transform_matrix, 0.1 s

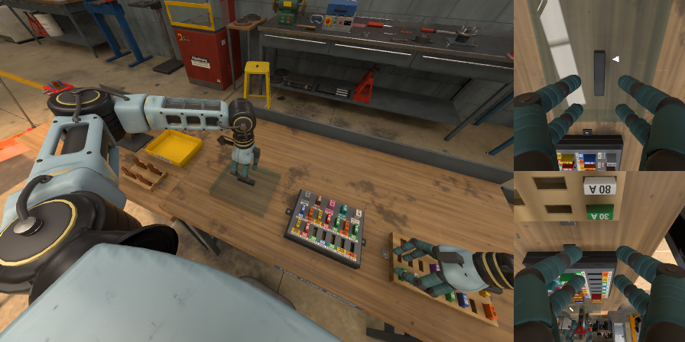R 366 -263 90, -3 46 -89, -100 -6 0, 35, tips 18 -25 131, 19 25 131, -19 25 131, -19 -25 131. L 424 240 113, 0 0 -100, 100 6 0, 38, tips 19 27 131, 19 -27 131, -19 -27 131, -19 27 131. Base. Camera 119 35 586, 54 29 -79, 47 -88 0
right matrix: 0.057 -0.998 -0.028 0.366 -0.886 -0.064 0.460 -0.263 -0.461 -0.002 -0.887 0.090; gripper: 0.035; thumb: 0.018 -0.025 0.131; index: 0.019 0.025 0.131; middle: -0.019 0.025 0.131; ring: -0.019 -0.025 0.131
left matrix: -0.062 0.998 0.004 0.424 0.998 0.062 -0.002 0.240 -0.002 0.004 -1.000 0.113; gripper: 0.038; thumb: 0.019 0.027 0.131; index: 0.019 -0.027 0.131; middle: -0.019 -0.027 0.131; ring: -0.019 0.027 0.131
base: 0.000 0.000 0.000

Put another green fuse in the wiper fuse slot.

right matrix: 0.057 -0.998 -0.030 0.368 -0.889 -0.065 0.452 -0.280 -0.453 0.001 -0.891 0.074; thumb: 0.018 -0.026 0.131
left matrix: -0.062 0.998 0.004 0.424 0.998 0.062 -0.001 0.240 -0.001 0.004 -1.000 0.113; thumb: 0.019 0.027 0.130
